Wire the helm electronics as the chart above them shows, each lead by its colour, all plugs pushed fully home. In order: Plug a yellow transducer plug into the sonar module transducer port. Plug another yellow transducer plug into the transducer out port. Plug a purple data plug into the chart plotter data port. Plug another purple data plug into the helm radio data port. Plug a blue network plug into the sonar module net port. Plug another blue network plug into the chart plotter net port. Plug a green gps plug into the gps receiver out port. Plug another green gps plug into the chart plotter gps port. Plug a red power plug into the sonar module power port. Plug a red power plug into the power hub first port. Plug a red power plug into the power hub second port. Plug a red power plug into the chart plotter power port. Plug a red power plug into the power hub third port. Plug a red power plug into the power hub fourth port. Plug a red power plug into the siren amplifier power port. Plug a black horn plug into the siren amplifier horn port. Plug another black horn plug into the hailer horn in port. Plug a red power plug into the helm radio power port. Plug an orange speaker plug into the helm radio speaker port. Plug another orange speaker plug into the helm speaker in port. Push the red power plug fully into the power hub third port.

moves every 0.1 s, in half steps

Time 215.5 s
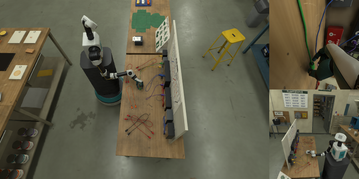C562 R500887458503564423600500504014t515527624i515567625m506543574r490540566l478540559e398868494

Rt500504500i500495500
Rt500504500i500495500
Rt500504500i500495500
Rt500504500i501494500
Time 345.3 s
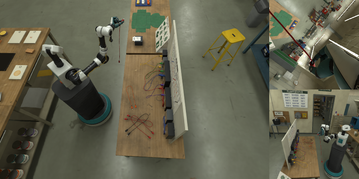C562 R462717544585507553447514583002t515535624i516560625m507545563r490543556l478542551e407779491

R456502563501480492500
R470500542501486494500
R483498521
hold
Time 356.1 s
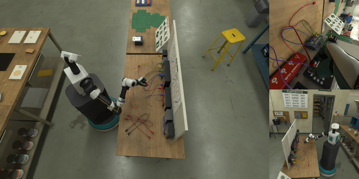C562 R516828436579559482505523597002t516535624i516560625m507545563r490543556l478542551e438841375

R569604491513496507500
R569604493519496505500
R568604499522496502500
R561600502524496498500
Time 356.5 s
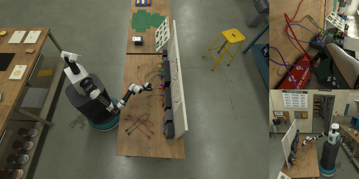C562 R532853434576564491502511599002t516535624i516560625m507545563r490543556l478542551e435843373

R548580505522498498500
R532554505516498497500
R515524506
hold
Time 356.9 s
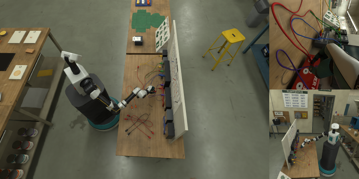C562 R540866435577564499501500600002t516535624i516560625m507545563r490543556l478542551e434846377

hold
hold
R498496501
R501498502
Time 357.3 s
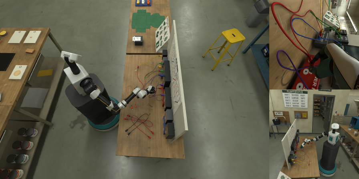C562 R540866435577564499501500600002t516535624i516560625m507545563r490543556l478542551e434846377

R517512502
R534530504
R545540505
R547536504
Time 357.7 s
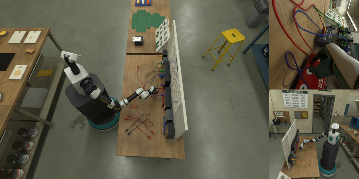C562 R546872435577564499501500600002t516535624i516560625m507545563r490543556l478542551e437847384

R534524501
R521512501
R507502499
hold
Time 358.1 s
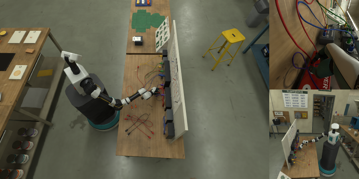C562 R552876435577564499501500600002t516535624i516560625m507545563r490543556l478542551e440846389

R497496500t504535483i507466482
R498496501501500502500
R498496501
hold
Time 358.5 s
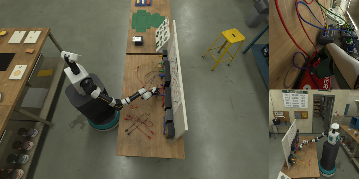C562 R552876435576565500501500600002t515535624i516560625m507545563r490543556l478542551e440846390

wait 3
R500494500
hold
hold
R497496500
hold
hold
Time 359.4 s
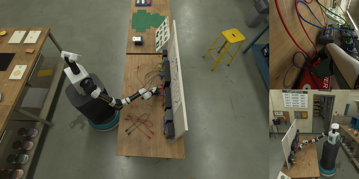C562 R552876435576565500501500600002t515535624i516560625m507545563r490543556l478542551e440846390

R500496500
R504496499499504498500
R507496499
R507498499500504500500
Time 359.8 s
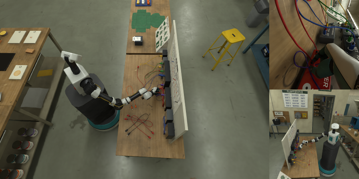C562 R553876435576564498503500600002t515535624i516560625m507545563r490543556l478542551e441845391

R504496499
R504496499
R506494501
R506496501
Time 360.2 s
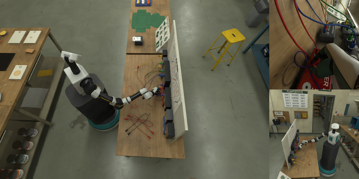C562 R555876435576565497503500600002t515535624i516560625m507545563r490543556l478542551e442845392

R503496500
R506496501
R507496499
R510496500
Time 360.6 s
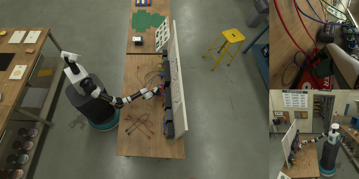C562 R556876435576565498503500600002t516535624i516560625m507545563r490543556l478542551e443844393

R510496500
R498496501500500500500
hold
R497498500
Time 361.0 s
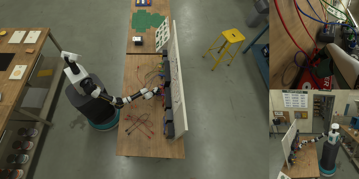C562 R556876435576565498503500600002t516535624i516560625m507545563r490543556l478542551e443844393

hold
R497496500499500498500
hold
R498496501
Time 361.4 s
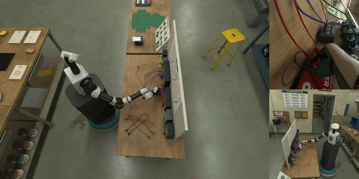C562 R556876435576565497503500600002t516535624i516560625m507545563r490543556l478542551e443844393

R502494499500502503500
R504492499499504508500
R507490499
R510492500
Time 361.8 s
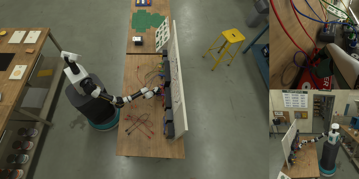C562 R556876435573568496505501600002t516535624i516560625m507545563r490543556l478542551e444843395

R512494496
R513496494
R516496495499502498500
R518496493
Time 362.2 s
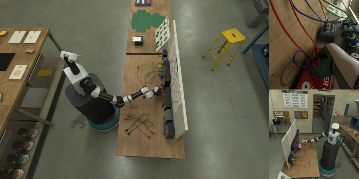C562 R557876435573568496505500600002t517535624i516560625m507545563r490543556l478542551e445842396

R521494494
R522494492
R521496494
R519494492
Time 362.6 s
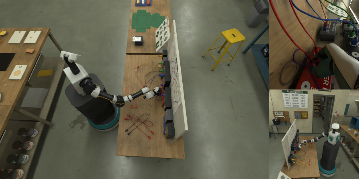C562 R558875434573568496505500600002t518535624i516560625m507545563r490543556l478542551e446841397

R524494491
R525494490
R501500502500500500500
hold
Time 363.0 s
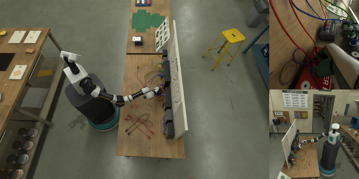C562 R558876434573568497504500600002t518536624i516560625m507545563r490543556l478542551e447841397

hold
hold
hold
hold
R498498501500500500500
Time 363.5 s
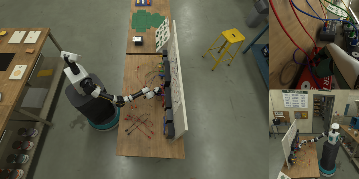C562 R558876434573569497504500600002t518535624i516560625m507545563r490543556l478542551e446841396

hold
hold
hold
R498496501
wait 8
Rt501529486i506470485m500500501r500500501l500499501
R501498502t499513495i502486495m500499505r500499502l501498503
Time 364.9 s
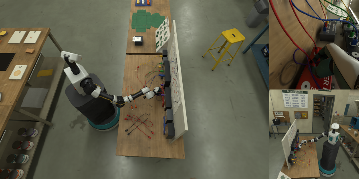C562 R558876434573569497504500600002t518535624i516560625m507545563r490543556l478542551e446841396

R504500502t498494500i500504500m500499510r500498506l501499505
Rt497488500i499510500r500498509l501498507
Rt497488500i499512500l500499505
Rm499500502l500499503
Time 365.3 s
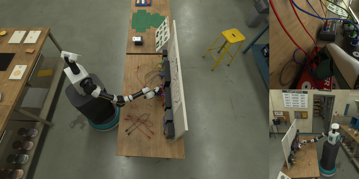C562 R559876435572569497504500600015t515526624i515568625m507544573r490540564l479539558e447841397

Rt500497500i500503500m499500502l500500501
Ri500499500r500500501
R494494499m500500501
hold
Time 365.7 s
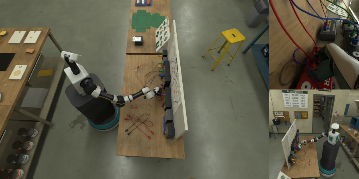C562 R559876435573569497504500600020t515522624i515571625m506543574r490540566l479539559e446841397

Rt500501500
hold
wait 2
R490486500
R481470502
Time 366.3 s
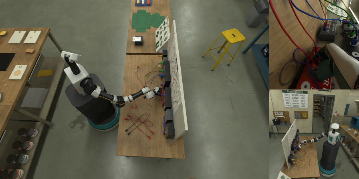C562 R558876435573569497504500600019t515523624i515571625m506543574r490540566l479539559e446841396

R467456506498498501500
R454448516497494503500
R435448531494486505500
R418446551489476509500
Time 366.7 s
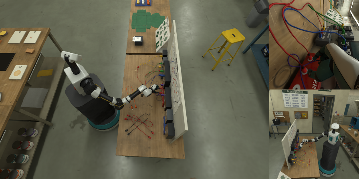C562 R550867438572570498500502600018t515523624i515571625m506543574r490540566l479539559e443844391

R404450569486466511500
R401458582484460513500l500500501
R403466590486454514500
R407472595488450514500
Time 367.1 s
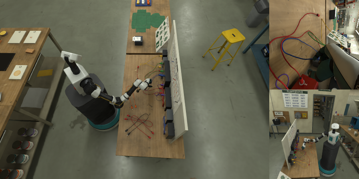C562 R529858455564576510470512595019t515523624i515571625m506543574r490540566l478539560e442846395

R412478598491448515500
R416484603494446515500
R420492608494444515500
R421500609496444514500
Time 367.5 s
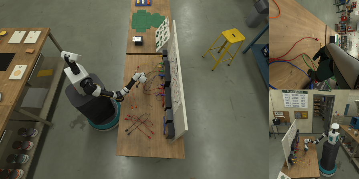C562 R514857473552582526441512580019t515523624i515571625m506543574r490540566l478539560e442846413

R425508611497446512500
R428514612500450513500
R429518613500450513500
R431522612499452511500
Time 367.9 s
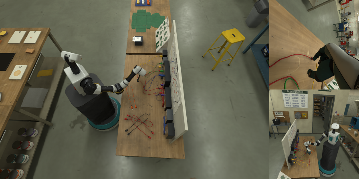C562 R497861499530586541413506549019t515523624i515571625m506543574r490540566l478539560e440842434

R432522611499454508500
R434524609501456507500
R441520593502462506500
R455514569503472503500
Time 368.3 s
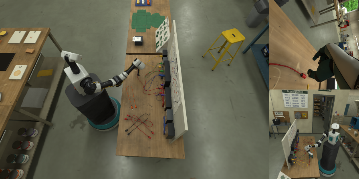C562 R485866520512587548403501523019t515523624i515571625m506543574r490540566l478539560e438832452

R473506537501484502500
R487500516
hold
hold
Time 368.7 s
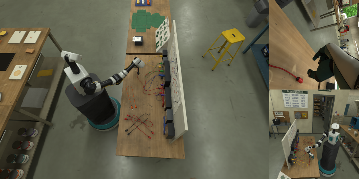C562 R483867523510587549402501518019t515523624i515571625m506543574r490540566l478539560e438829456

B501500500
B507499500
B518499499
B528498499
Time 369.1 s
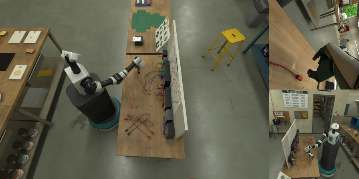C562 R486866525510587549402501518019t515523624i515571625m506543574r490540566l478539560e440828458

B533498499
B531498499
B523499499
B511499500
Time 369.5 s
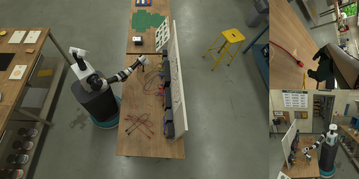C562 R497868532509587548402500519019t515523624i515571625m506543574r490540566l478539560e450829464

hold
hold
hold
hold
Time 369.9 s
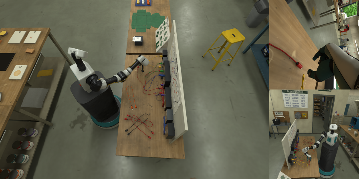C562 R496866531510587549402501519019t515523624i515571625m506543574r490540566l478539560e450829464

hold
hold
hold
hold
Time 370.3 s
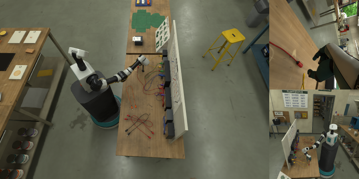C562 R496867531510587549402501519019t515523624i515571625m506543574r490540566l478539560e451829464

hold
hold
R497514505514500499500
R493532511529498495500
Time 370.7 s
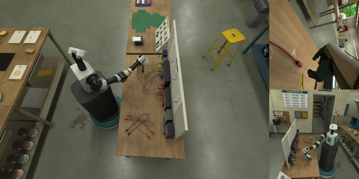C562 R496869532510584554402500519019t515523624i515571625m506543574r490540566l478539560e451830463

R492552512541498493500
R493552513542498492500
R493550511536498494500
R495540509525498496500
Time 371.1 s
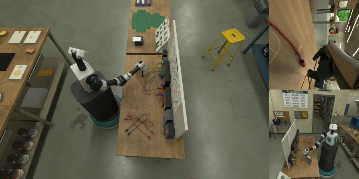C562 R495879535513567573401500517019t515523624i515571625m506543574r490540566l478539560e448839457

R497532505
R496526501
R497522500
R497522500
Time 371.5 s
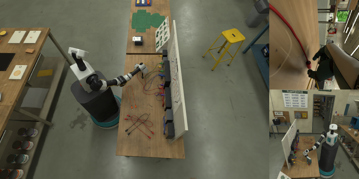C562 R495884536513565575401500516019t515523624i515571625m506543574r490540566l478539560e448839456

R497518500
R497510500
R497504500
hold
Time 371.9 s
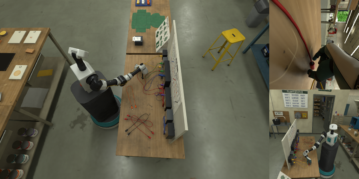C562 R495887536513565575401500517019t515523624i515571625m506543574r490540566l478539560e448839456

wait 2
R500496500t500503500i500496500
R502496499
Ri500496500
Rt500503500i500496500
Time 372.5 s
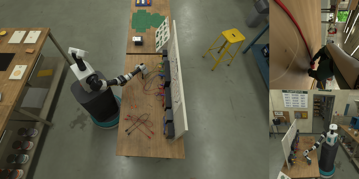C562 R496887536513565575401500517014t515526624i515568625m506543574r490540566l478539560e449838456

Ri500496500
Rt500503500i500496500
Rt500503500i500496500
Ri500495500
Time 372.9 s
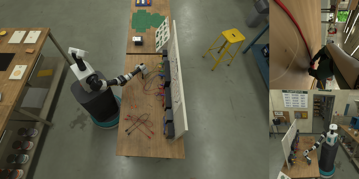C562 R496887536513565575401500517009t515529624i515563625m506543574r490540566l478539560e449838456

Rt500503500
Rt500503500i501495500
Ri500498500
Rt500505499i501492498m500500499r500500499l500500499
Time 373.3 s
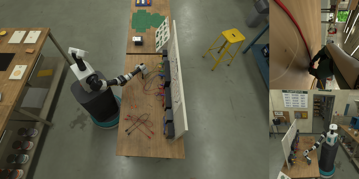C562 R496887536513565575401500517006t515531624i516560626m506543574r490540566l478539560e449838456

Rt502519493i504480491m500500497r500500497l500500497
Rt503524490i505475488l501500497
Rt502516494i503484493m500500497r500500497
R497498500500500500500t502517494i502482492m500500497r500500497l501501498
